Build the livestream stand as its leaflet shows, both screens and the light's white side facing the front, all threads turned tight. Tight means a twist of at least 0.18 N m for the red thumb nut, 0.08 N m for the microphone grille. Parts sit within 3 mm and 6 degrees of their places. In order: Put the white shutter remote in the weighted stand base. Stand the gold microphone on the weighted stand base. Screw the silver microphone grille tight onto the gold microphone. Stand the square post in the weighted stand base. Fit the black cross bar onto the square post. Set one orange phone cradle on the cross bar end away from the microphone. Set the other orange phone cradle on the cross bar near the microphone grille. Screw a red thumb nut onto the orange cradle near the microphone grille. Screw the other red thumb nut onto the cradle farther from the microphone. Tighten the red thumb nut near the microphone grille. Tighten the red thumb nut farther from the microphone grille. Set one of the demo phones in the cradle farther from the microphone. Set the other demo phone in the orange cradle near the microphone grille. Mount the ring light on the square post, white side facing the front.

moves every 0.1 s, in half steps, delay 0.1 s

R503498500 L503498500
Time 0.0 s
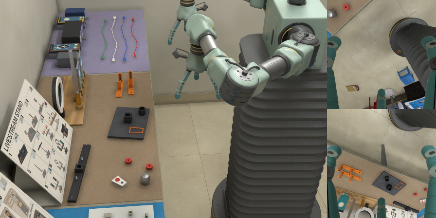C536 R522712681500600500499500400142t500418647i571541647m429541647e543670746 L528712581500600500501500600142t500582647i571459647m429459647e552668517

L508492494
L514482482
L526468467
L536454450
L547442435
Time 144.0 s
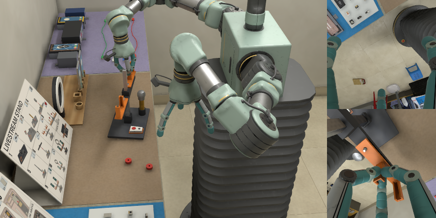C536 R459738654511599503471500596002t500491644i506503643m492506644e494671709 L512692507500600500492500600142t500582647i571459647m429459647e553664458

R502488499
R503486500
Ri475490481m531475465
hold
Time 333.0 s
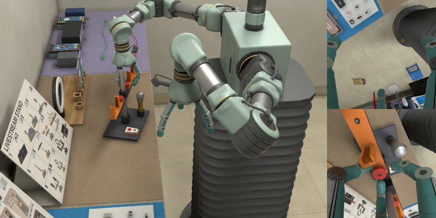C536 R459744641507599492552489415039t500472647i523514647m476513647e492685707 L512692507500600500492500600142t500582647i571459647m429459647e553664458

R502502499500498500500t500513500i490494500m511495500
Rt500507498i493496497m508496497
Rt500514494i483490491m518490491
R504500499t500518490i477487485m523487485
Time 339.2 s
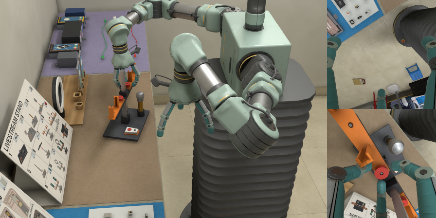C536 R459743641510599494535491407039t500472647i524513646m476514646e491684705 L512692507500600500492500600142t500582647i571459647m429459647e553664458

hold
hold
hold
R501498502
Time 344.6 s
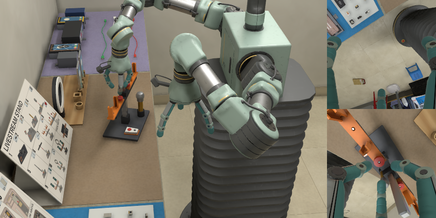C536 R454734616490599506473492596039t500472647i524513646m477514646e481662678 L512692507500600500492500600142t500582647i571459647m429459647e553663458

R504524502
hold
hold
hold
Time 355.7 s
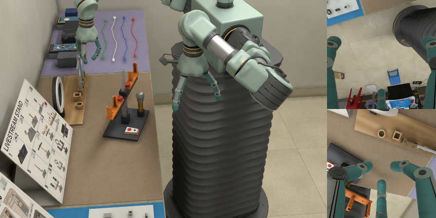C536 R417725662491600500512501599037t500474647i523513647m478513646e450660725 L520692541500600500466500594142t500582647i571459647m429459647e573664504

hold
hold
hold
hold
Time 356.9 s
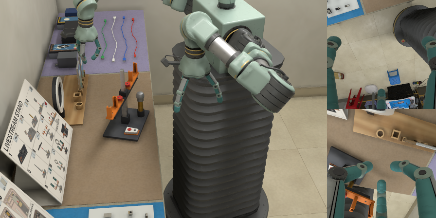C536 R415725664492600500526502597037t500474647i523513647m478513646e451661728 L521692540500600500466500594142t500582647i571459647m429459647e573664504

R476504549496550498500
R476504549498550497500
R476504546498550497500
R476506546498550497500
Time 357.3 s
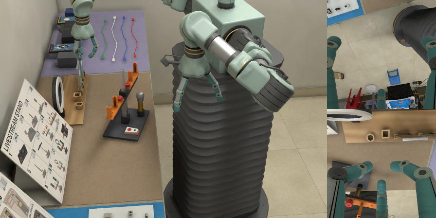C536 R411726671494600500552503586037t500474647i523513647m478513646e452663731 L521692540500600500466500594142t500582647i571459647m429459647e573664504

R476506546498550497500
R475506547498550497500
R475506547498550497500
R476508546498550497500
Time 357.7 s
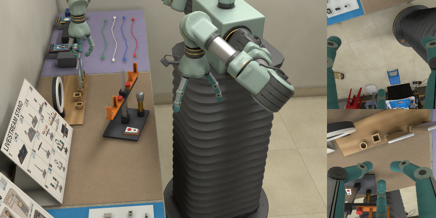C536 R407727679496600501574503568037t500474647i523513647m478513646e453665734 L521692540500600500466500594142t500582647i571459647m429459647e573664504

R476512546498550497500
R477514543498548497500
R478518542499548498500
R479522539499550498500
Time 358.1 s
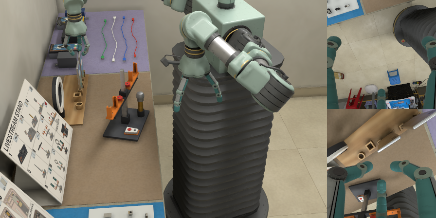C536 R402730686498600500590502545037t500474647i523513647m478513646e454667736 L521692540500600500466500594142t500582647i571459647m429459647e573664504

R483530534499550498500
R485536528500548497500
R491540519500542497500
R496542512500534497500
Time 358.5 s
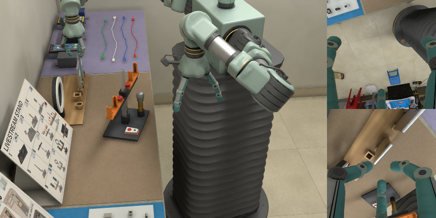C536 R399736691500600500598500518037t500474647i523513647m478513646e453671737 L521692540500600500466500594142t500582647i571459647m429459647e573664504

R501530504500522500500
R502516503
hold
hold
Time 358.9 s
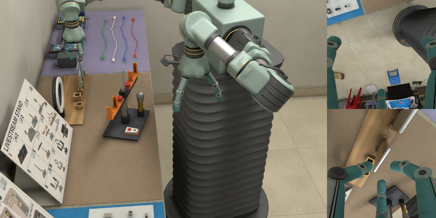C536 R399740691500600500600500509037t500474647i523513647m478513646e453674737 L521692540500600500466500594142t500582647i571459647m429459647e573664504

R503498500
hold
hold
hold
R502498499
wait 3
R502508503
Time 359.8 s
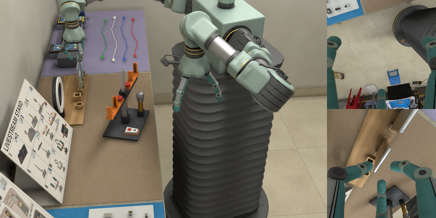C536 R399740691500600500600500509037t500474647i523513647m478513646e453674737 L521692540500600500466500594142t500582647i571459647m429459647e573664504

R502520506
R502534506497502500500
R502542506
R502546503
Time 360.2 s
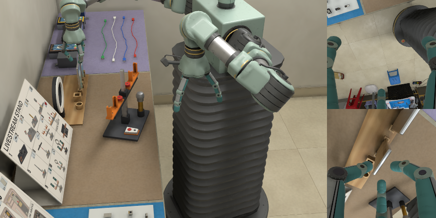C536 R399744692500600500600500508037t500474647i523513647m478513646e453677737 L521692540500600500466500594142t500582647i571459647m429459647e573664504

R501544502500500500500
R503538500
R503530500
R503518500
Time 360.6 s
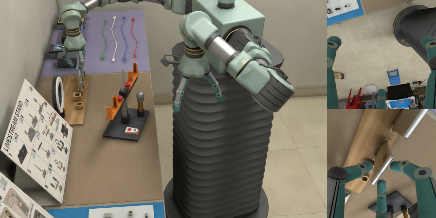C536 R399751692500600500600500508037t500474647i523513647m478513646e453680737 L521692540500600500466500594142t500582647i571459647m429459647e573664504

hold
hold
hold
Rt500509500i492495500m507496500
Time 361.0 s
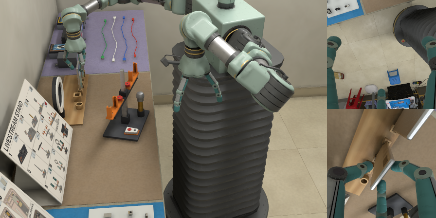C536 R399753692500600500600500508037t500474647i523513647m478513646e453681737 L521692540500600500466500594142t500582647i571459647m429459647e573664504

Rt500512500i489494500m510494500
Rt500512500i489493500m510494500
Rt500503499i495497498m504498499
Rt500513494i483490490m516491491
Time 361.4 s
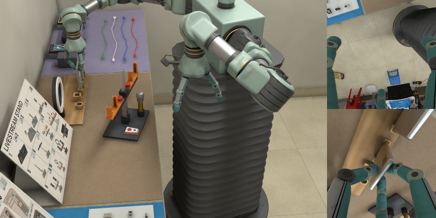C536 R399753692500600500600500508014t500485647i513508647m487508647e453681737 L521692540500600500466500594142t500582647i571459647m429459647e573664504

Rt500524485i472484478m528484479
Rt500531479i468480471m532480471
Rt500530479i474481476m526482476
Ri472481473m527482474
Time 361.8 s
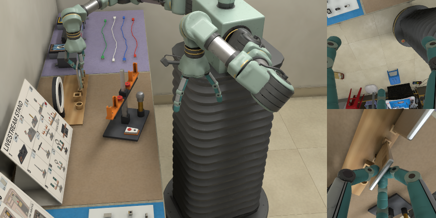C536 R399753692500600500600500508003t500487645i505506643m495506643e453681737 L521692540500600500466500594142t500582647i571459647m429459647e573664504

Rt500529480
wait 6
R503490500
R503486500
R503482500
R504478502
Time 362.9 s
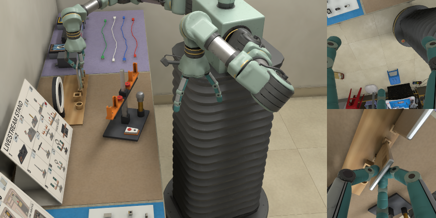C536 R399752692500600500600500508003t500488645i505506643m495506643e453680737 L521692540500600500466500594142t500582647i571459647m429459647e573664504

R501474502
R501470502
R503472500
R503472500
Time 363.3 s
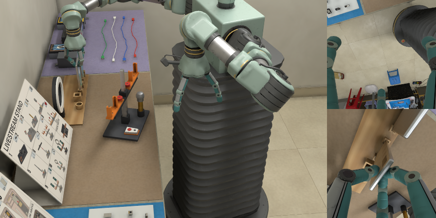C536 R399749692500600500600500508003t500488645i505506643m495506643e453678737 L521692540500600500466500594142t500582647i571459647m429459647e573664504

R503476500
R503478500
R503486500
hold
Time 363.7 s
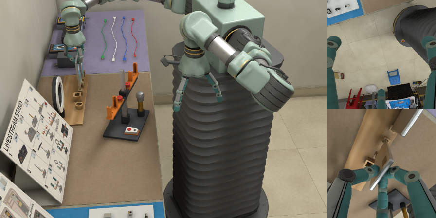C536 R399745692500600500600500508003t500488645i505506643m495506643e453677737 L521692540500600500466500594142t500582647i571459647m429459647e573664504

hold
hold
R502480499
R505462497
R512442482500502500500
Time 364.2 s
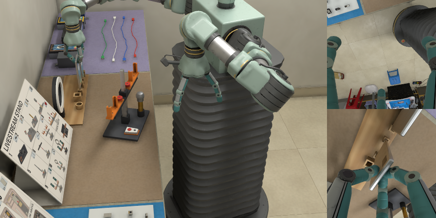C536 R399744692500600500600500508003t500488645i505506643m495506643e453676737 L521692540500600500466500594142t500582647i571459647m429459647e573664504

R521432463503506500500
R532428441503508500500
R540432425503508500500
R546438413502508499500
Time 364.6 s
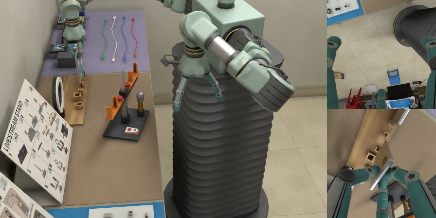C536 R402734686500600501600500505003t500488645i505506643m495506643e452670735 L521692540500600500466500594142t500582647i571459647m429459647e573664504

R549444406503508498500
R551448405503508498500
R551448405504508499500
R551450405503508500500
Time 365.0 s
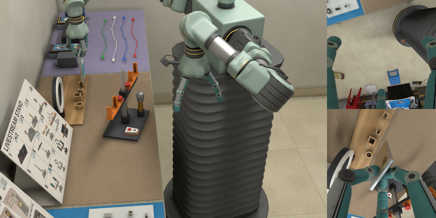C536 R410725670501600502600499501003t500488645i505506643m495506643e450665726 L521692540500600500466500594142t500582647i571459647m429459647e573664504

R551452405503510500500
R551452405502510499500
R549452404502510499500
R549452404502508499500
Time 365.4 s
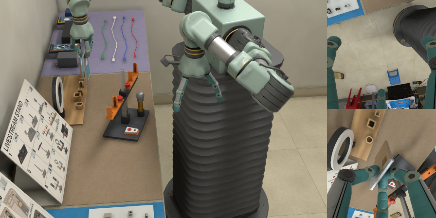C536 R418718655501600504600499495003t500488645i505506643m495506643e447660715 L521692540500600500466500594142t500582647i571459647m429459647e573664504

R551452405502508499500
R551450405502508499500
R551452405502508499500
R551452405503508500500
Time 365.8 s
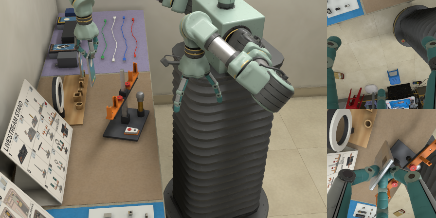C536 R426710639502600505600499491003t500488645i505506643m495506643e447655701 L521692540500600500466500594142t500582647i571459647m429459647e573664504

R551452405503508500500
R551450405503508500500
R550452408503510500500
R550452408503510500500
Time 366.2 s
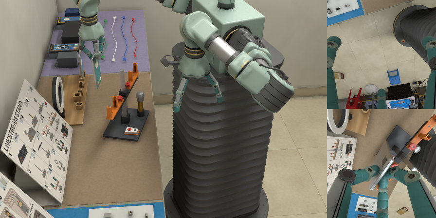C536 R434703623502600507599499486003t500488645i505506643m495506643e449650685 L521692540500600500466500594142t500582647i571459647m429459647e573663504

R550454408502510499500
R551456405502508499500
R551462405503508500500
R550478408503508500500
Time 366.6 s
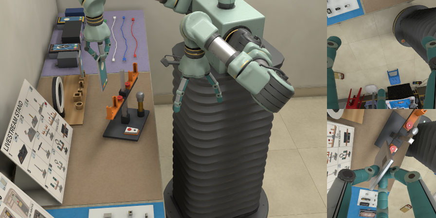C536 R442696607503600509598499481003t500488645i505506643m495506643e455645669 L521692540500600500466500594142t500582647i571459647m429459647e573663504

R546500416503508500500
R534524441
R520538469500504500500
R507532493
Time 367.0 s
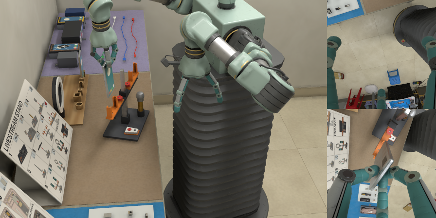C536 R449696594503599511597500477003t500488645i505506643m495506643e459646657 L521692539500600500466500594142t500582647i571459647m429459647e572663504

R503518500
R502504503
hold
hold
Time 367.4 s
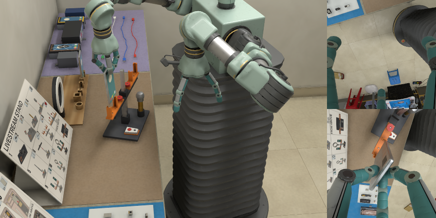C536 R449700593503599510597499476003t500488645i505506643m495506643e458648657 L521692540500600500466500594142t500582647i571459647m429459647e572663504

hold
hold
hold
R499498508
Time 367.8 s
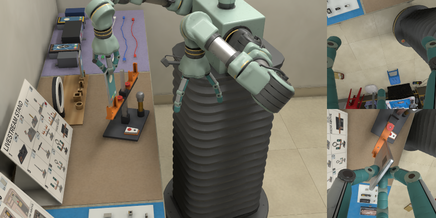C536 R449700593503599510597499476003t500488645i505506643m495506643e458648657 L521692540500600500466500594142t500582647i571459647m429459647e572663504

hold
hold
R503498505
hold
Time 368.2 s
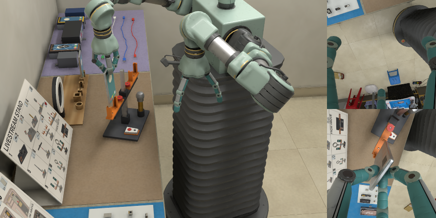C536 R449700593503599510597499476003t500488645i505506643m495506643e458648657 L521692540500600500466500594142t500582647i571459647m429459647e572663504

hold
hold
R499496506503500500500
R497496507
R498502504
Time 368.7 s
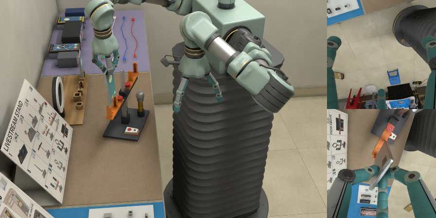C536 R449700593503599511597500476003t500488645i505506643m495506643e458648657 L521692540500600500466500594142t500582647i571459647m429459647e572663504

R501510504
R501514504
R501514504
R500508500
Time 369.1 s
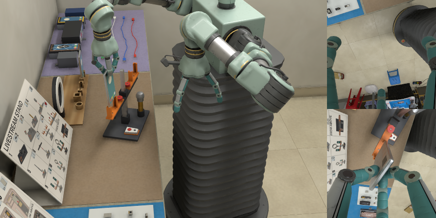C536 R448702594503599512597500476003t500488645i505506643m495506643e458650657 L521692540500600500466500594142t500582647i571459647m429459647e572663504

R500504497
R500500493
R500498490
R501502494
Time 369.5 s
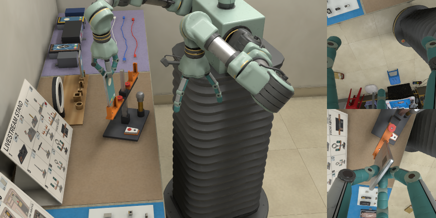C536 R448703592503599512597500476003t500488645i505506643m495506643e458650655 L521692540500600500466500594142t500582647i571459647m429459647e572663504

R500504500
R504510512494500502500
R505514521490500503500
R508516529483500504500
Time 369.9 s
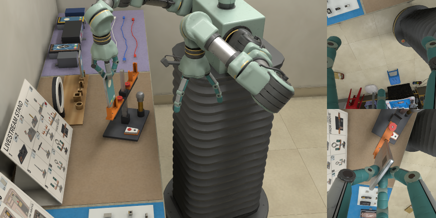C536 R448705592502600510597500476003t500488645i505506643m495506643e457652657 L521692540500600500466500594142t500582647i571459647m429459647e572663504

R509518530483500504500
R509514523487500502500
R506514513
R507512503499498498500
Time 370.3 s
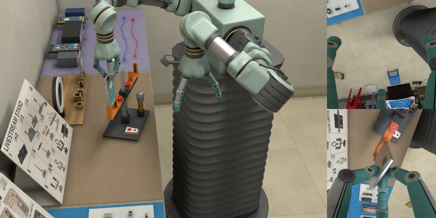C536 R449708596501600502597500476003t500488645i505506643m495506643e452655665 L521692540500600500466500594142t500582647i571459647m429459647e572663504

R504514499
R506518498503498500500
R506522498503498500500
R507522500503498500500
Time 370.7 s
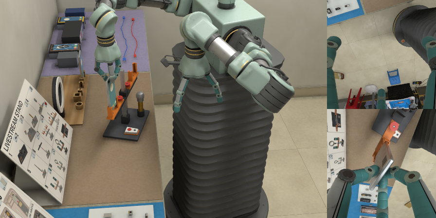C536 R449712595501600503597500477003t500488645i505506643m495506643e452657664 L521692540500600500466500594142t500582647i571459647m429459647e573663504

R506520498502498499500
R504518499502498499500
R504514499502498499500
hold
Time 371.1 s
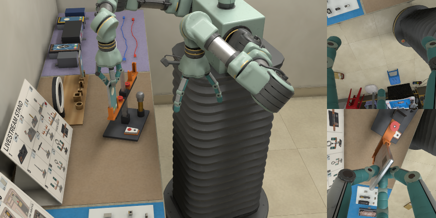C536 R450715594502600504598499479003t500488645i505506643m495506643e452659663 L521692540500600500466500594142t500582647i571459647m429459647e572663504

hold
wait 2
R502498503t500516491i484489488m515490488
Rt500499500i499500500m501500500
Rt500499500i501501500m499501500
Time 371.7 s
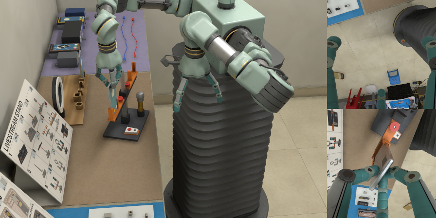C536 R450716594502600504598499479005t500487646i505506643m494506643e452660663 L521692540500600500466500594142t500582647i571459647m429459647e572663504

Rt500498500i502501500m498501500
Rt500497499i503501499m498501499
Rt500492500i509504501m492503501
Rt500489500i512505502m489505502
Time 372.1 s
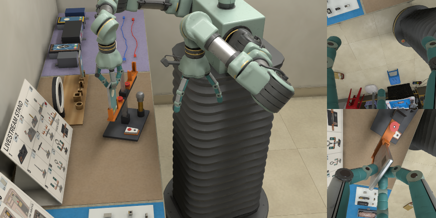C536 R450716594502600505598499479013t500482645i509508643m490508643e452660663 L521692540500600500466500594142t500582647i571459647m429459647e572663504

Rt500492501i512504503m489504503
Rm492503502
Ri505501501
Rm497501501
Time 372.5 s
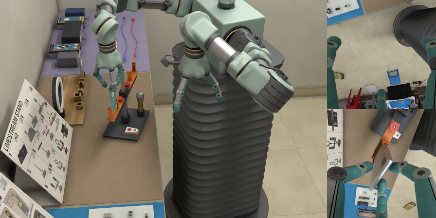C536 R450716594502600505598499479034t500474646i521512646m480513646e452660663 L521692540500600500466500594142t500582647i571459647m429459647e572663504

hold
hold
R502482503
R501464504
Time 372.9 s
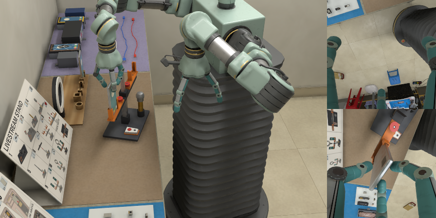C536 R450716594502600505598499479036t500474647i522513646m478513647e452660663 L521692540500600500466500594142t500582647i571459647m429459647e572663504

R502446506
R498440514500498500500
R486444539500496500500
R474456570500494500500
